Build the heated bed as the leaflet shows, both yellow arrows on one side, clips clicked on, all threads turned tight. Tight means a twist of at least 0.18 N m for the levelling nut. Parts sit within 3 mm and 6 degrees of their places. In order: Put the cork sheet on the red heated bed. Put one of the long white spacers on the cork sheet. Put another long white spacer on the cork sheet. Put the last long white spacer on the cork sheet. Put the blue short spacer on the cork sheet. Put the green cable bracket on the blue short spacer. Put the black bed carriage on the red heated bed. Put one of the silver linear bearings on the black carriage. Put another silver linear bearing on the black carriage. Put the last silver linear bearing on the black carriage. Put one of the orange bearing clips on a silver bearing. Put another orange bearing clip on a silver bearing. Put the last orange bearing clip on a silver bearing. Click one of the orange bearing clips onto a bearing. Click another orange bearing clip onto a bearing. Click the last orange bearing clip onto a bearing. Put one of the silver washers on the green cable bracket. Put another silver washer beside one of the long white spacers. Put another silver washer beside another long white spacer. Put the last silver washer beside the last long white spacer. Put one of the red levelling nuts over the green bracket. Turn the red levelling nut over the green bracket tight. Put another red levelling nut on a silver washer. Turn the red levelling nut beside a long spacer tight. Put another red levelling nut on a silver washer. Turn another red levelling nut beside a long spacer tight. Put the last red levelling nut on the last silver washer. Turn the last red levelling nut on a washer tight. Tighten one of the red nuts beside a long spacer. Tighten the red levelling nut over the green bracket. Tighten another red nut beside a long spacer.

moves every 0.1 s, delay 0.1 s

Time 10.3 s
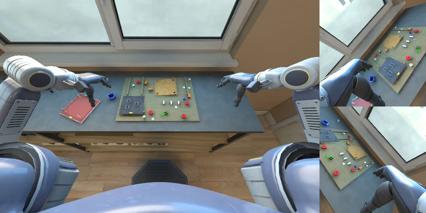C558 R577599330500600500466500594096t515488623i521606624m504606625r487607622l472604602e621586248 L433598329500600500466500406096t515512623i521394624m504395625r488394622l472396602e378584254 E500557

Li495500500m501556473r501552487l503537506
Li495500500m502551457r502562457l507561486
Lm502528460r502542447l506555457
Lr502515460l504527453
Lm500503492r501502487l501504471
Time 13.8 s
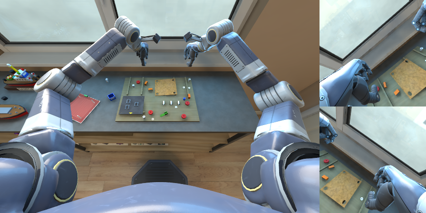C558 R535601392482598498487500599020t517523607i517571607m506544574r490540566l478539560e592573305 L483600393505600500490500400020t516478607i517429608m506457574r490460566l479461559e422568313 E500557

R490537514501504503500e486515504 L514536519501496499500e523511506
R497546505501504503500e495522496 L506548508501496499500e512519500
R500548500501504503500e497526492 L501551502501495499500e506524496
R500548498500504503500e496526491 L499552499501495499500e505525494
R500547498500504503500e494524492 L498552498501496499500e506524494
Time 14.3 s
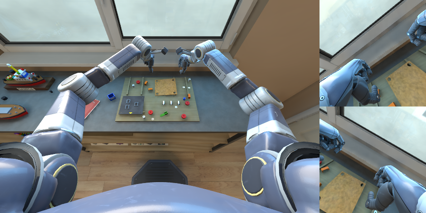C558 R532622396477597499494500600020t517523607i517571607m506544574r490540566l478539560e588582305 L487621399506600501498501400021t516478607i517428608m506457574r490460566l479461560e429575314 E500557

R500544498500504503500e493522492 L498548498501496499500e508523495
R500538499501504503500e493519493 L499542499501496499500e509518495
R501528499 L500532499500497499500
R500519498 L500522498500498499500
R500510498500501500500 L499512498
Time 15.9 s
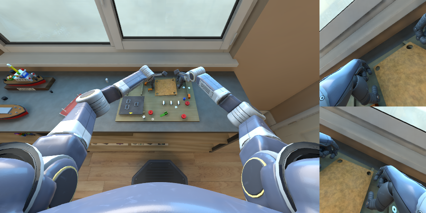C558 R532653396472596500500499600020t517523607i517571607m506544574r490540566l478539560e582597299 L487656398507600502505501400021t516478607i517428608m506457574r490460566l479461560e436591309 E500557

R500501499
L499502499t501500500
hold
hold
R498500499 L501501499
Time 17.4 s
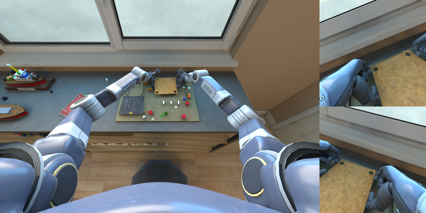C558 R530651396456590501500499600020t515522606i517571607m506544574r490540566l478539560e584599297 L489652399537593503505501400020t515477607i517428608m506457574r490460566l479461560e428595305 E500557

R498493499500500509500t503499501 L502490499500500484500t504501500
R497487495500504507500t503499501i500500501 L502485501500504489500
R498478489500510503500 L504476505500510495500
R493474477500513501500t504499501 L502472498501514498500t504501501
R487476465500514500500 L498474486501515499500
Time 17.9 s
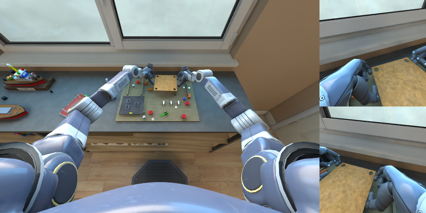C558 R530643393448585506510499600020t516522606i517571608m506544574r490540566l478539560e587601293 L490644400551586498496500400020t516477606i517428608m506457574r490460566l479461560e426596304 E500557

R480483456500515500500 L492481477500515500500t504501501
R476491452500515500500t503500501e494525474 L490490472500515500500e484502492
R475497452500514500500i500501500e488526475 L490497470499515499500
R477499455500513500500e483525477 L491499471499514499500
R481499465500509501500e485518483 L493499475500509500500t504502501
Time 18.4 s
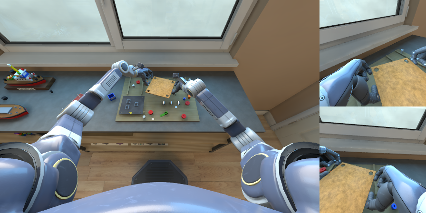C558 R520638368452585521538499593020t516522606i517572608m506544574r490540566l478539560e586615276 L483637386549585483467500406020t516477606i517428608m506457574r490460566l479461560e417597299 E500557

R486499477 L495499479500504500500
R491500487t504500501 L498499486
L501500492t504502502
hold
L504500497
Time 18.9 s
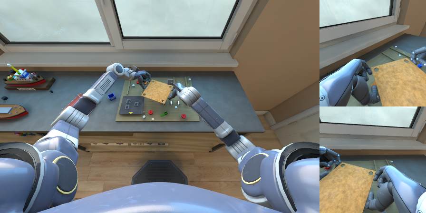C558 R517638362452585522541499591021t516522606i517572608m506544574r490540566l478539560e584619273 L481637381549585482464501407020t516478606i517428608m506457574r490460566l479461560e413599295 E500557

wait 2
Ri500499500 Lt505501502
Rt505500501 B500502500
B500503500
Lt505502501 B500505500
Rt505501501 B500506500
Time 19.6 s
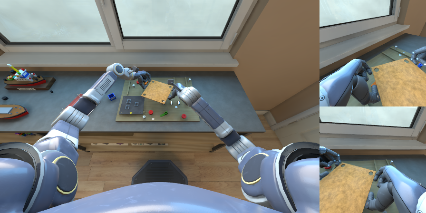C558 R517638362452585522541499591021t516522607i517571608m506544574r490540566l478539560e583619272 L480637381549585482464500407020t516477607i517428608m506457574r490460566l479461560e413599295 E500557

R497499499i500500499 B499508500
B499509500
B500509500
Rt505501500 B500510500
Ri500500501 B499510500
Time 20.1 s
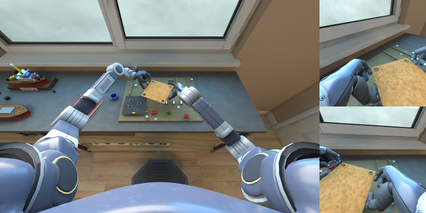C558 R517637362452585522540499591020t516522607i517571607m506544574r490540566l478539560e583619273 L481637381549585482464501407020t517477606i517428608m506457574r490460566l479461560e413599296 E500557

B499510500
B500510500
B500510500
Lt505503501 B500509500
B500507500
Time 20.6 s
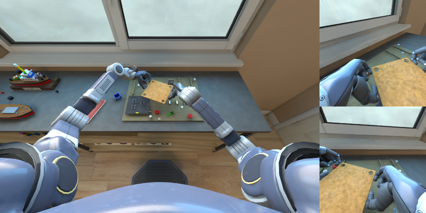C558 R517638362452585522540499591020t517523606i517571608m506544574r490540566l478539560e584619273 L481637381549585482464501407020t517477606i517428608m506457574r490460566l479461560e413599296 E500557

B500506500
B499505500
B499504500
Lt505501502
Rt504500502
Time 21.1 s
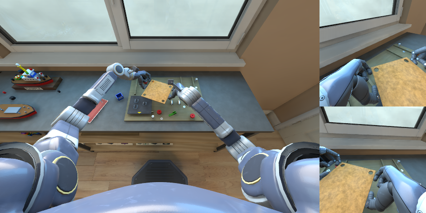C558 R517638362452585522540499591020t517523606i517571608m506544574r490540566l478539560e584619273 L481637381549585482464501407021t517478606i517428608m506457574r490460566l479461560e413599296 E500557

B500501500
B500503499
B500505499
B500506500
B500507501
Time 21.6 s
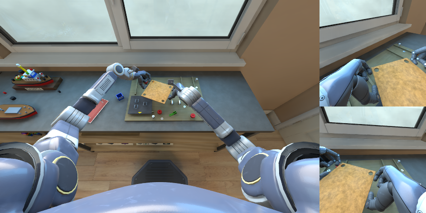C558 R517638362452585522540499591020t516522607i517571608m506544574r490540566l478539560e583619272 L480637381549585482464500407020t517478607i517428608m506457574r490460566l479461560e413599295 E500557

Rt505501500 Lt505502501 B500508500
B499509500
B499510500
B500510500
B500510500
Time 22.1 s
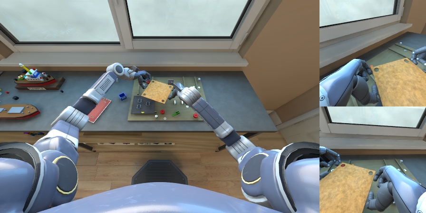C558 R517638362452585522540499591020t517522606i517571608m506544574r490540566l478539560e583619273 L480637381549585482464500407020t517478606i517428608m506457574r490460566l479461560e412599296 E500557

B499510500
B499509500
B500509500
B500508500
B500507500
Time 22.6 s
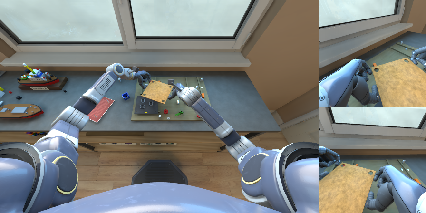C558 R517638362452585522540499591020t517522606i517571608m506544574r490540566l478539560e583619273 L481637381549585482464501407020t517478606i517428608m506457574r490460566l479461560e413599296 E500557

B500505500
B500503500
B500502500
Rt505500501
B500501500
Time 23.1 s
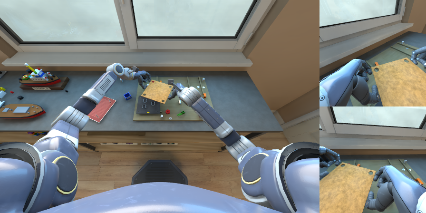C558 R517638362452585522540499591020t517522606i517571608m506544574r490540566l478539560e584619272 L481637381549585482464500407020t517478606i517428608m506457574r490460566l479461560e413599295 E500557

B499502500
B499504499
B500506499
B500508500
B500509501
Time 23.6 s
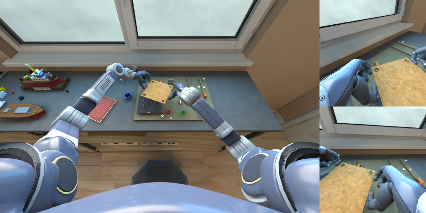C558 R517638362452585522540499591020t517522606i517571608m506544574r490540566l478539560e583619273 L480637381549585482464501407020t517478606i517428608m506457574r490460566l479461560e413599296 E500557

B500509500
B500509500
B499510500
B499510500
B499510500
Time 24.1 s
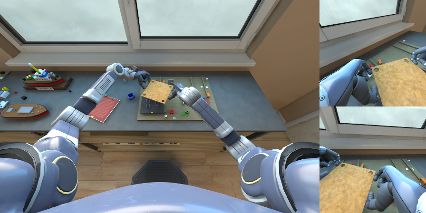C558 R517638362452585522540499591020t517522606i517571608m506544574r490540566l478539560e583619272 L480638381549585482464500407020t517478606i517428608m506457574r490460566l479461560e412599295 E500557

B500510500
B500509500
B500508500
B499507500
B500506500
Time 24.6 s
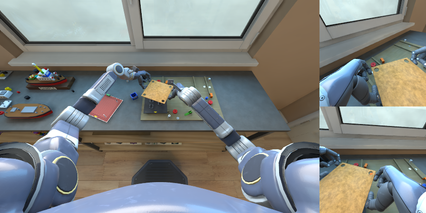C558 R517638362452585522540499591020t517522606i517571608m506544574r490540566l478539560e584619272 L481638381549585482464500407020t517478606i517428608m506457574r490460566l479461560e413599295 E500557

B500504500
B500502500
hold
B500501500
B500502500
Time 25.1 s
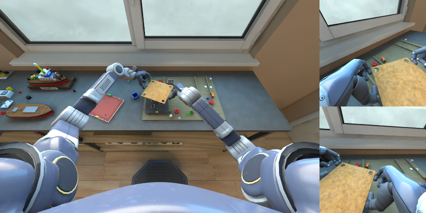C558 R517638362452585522540499591020t517522606i517571608m506544574r490540566l478539560e584619272 L481638381549585482464500407020t517478606i517428608m506457574r490460566l479461560e413599295 E500557

B500504500
B500506500
B499507500
Lt504502501 B499508499
B500508500
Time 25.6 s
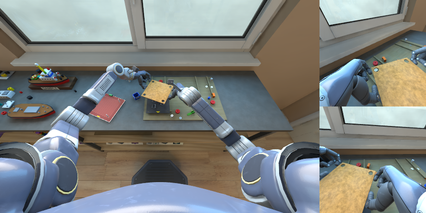C558 R517638362452585522540499591020t517522606i517571608m506544574r490540566l478539560e584619272 L481638381549585482464500407020t517478606i517428608m506457574r490460566l479461560e413599295 E500557

B500509500
B499510500
B499510500
B500510500
B500510500
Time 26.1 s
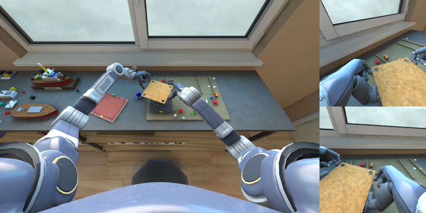C558 R517638362452585522540499591020t517522606i517571608m506544574r490540566l478539560e583619272 L481637381549585482464500407020t517478606i517428608m506457574r490460566l479461560e413599296 E500557

B500510500
B500508500
B499507500
B499506500
B500505500
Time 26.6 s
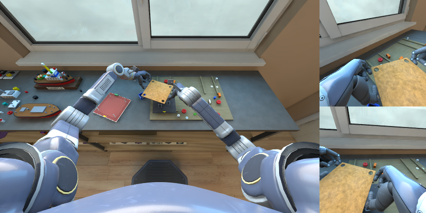C558 R517638362452585522540499591020t517522606i517571608m506544574r490540566l478539560e584619272 L481638381549585482464500407020t517478606i517428608m506457574r490460566l479461560e413599295 E500557

B500504500
hold
hold
B500501500
Rt504500501 B500503500
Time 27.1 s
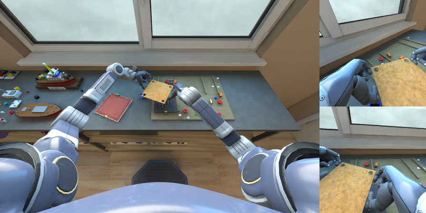C558 R517638362452585522540499591020t517522606i517571608m506544574r490540566l478539560e584619272 L481638381549585482464500407020t517478606i517428608m506457574r490460566l479461560e413599295 E500557

B500505500
Rt504500500 B500506500
B500507500
B500508499
B499509499
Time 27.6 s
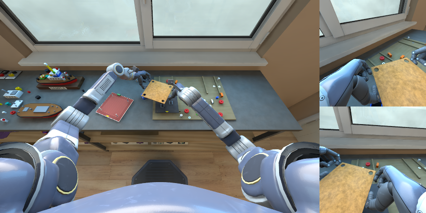C558 R517638362452585522540499591020t517523606i517571608m506544574r490540566l478539560e583619272 L481637381549585482464500407020t517478606i517428608m506457574r490460566l479461560e413599296 E500557

Rt504500501 B499510500
B499510501
B500510500
B500510500
B500510500
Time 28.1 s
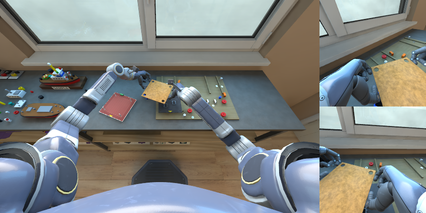C558 R517638362452585522540499591020t517523606i517571608m506544574r490540566l478539560e583619273 L481637381549585482464501407020t517478606i517428608m506457574r490460566l479461560e413599296 E500557

B499509500
Lt504501501 B499507500
Rt504499502 B500506500
B500505500
B500504500
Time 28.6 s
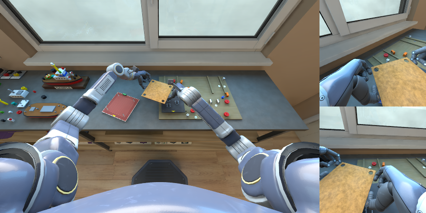C558 R517637362452585522540499591020t517522607i517571608m506544574r490540566l478539560e584619273 L481637381549585482464501407020t517477606i517428608m506457574r490460566l479461560e413599296 E500557

Rt504500501
Lt504502501
Rt504500500 B500501500
B500503499
Rt504501500 B500505499
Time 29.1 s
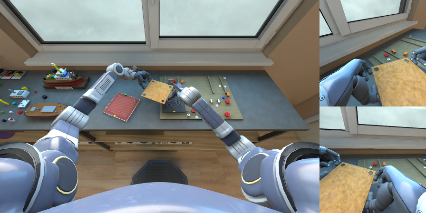C558 R517638362452585522540499591021t517522607i517571608m506544574r490540566l478539560e583619272 L480637381549585482464500407020t517478606i517428608m506457574r490460566l479461560e413599296 E500557

B500506500
B499508501
B499509500
B500509500
B500509500
